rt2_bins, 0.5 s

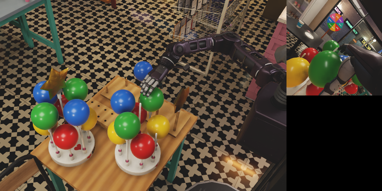R 489 58 355, 4 43 -90, 0 90 43, 81, tips 13 -28 92, 18 106 93, 3 107 94, -10 107 91, -25 103 73. Base. Camera 110 759 1204, 35 -58 -74, -83 -56 4

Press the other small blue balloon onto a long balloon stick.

0 146 86 145 126 126 101 0 128 128 128 128 128 128 128 128 128 128 128 128 128 128 128 128 128 128
